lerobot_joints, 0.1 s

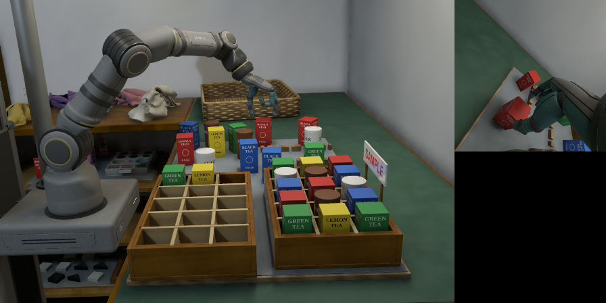R joints 3 34 55 78 -62 68 72, 538 241 109, 0 0 -100, 98 -21 0, 34, tips 13 7 104, 13 71 106, 5 37 62. Torso joints 382. Base. Camera 476 -1046 415, -3 95 -31, 100 2 -4
{"j1.pos": 2.9, "j2.pos": 33.8, "j3.pos": 54.6, "j4.pos": 77.6, "j5.pos": -62.5, "j6.pos": 67.6, "j7.pos": 72.0, "grip.pos": 42, "thumb_x.pos": 12.5, "thumb_y.pos": 7.4, "thumb_z.pos": 104.3, "index_x.pos": 12.6, "index_y.pos": 71.1, "index_z.pos": 105.5, "middle_x.pos": 5.3, "middle_y.pos": 36.6, "middle_z.pos": 62.0, "t1.pos": 382.2, "forward.pos": 0.0, "left.pos": 0.0, "turn_left.pos": 0.0}

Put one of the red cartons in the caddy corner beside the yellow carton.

{"j1.pos": 3.5, "j2.pos": 33.8, "j3.pos": 53.9, "j4.pos": 80.6, "j5.pos": -63.2, "j6.pos": 65.1, "j7.pos": 74.1, "grip.pos": 33, "thumb_x.pos": 12.5, "thumb_y.pos": 13.4, "thumb_z.pos": 104.3, "index_x.pos": 12.6, "index_y.pos": 67.1, "index_z.pos": 105.5, "middle_x.pos": 5.3, "middle_y.pos": 36.1, "middle_z.pos": 61.8, "t1.pos": 382.2, "forward.pos": 0.0, "left.pos": 0.1, "turn_left.pos": 0.0}
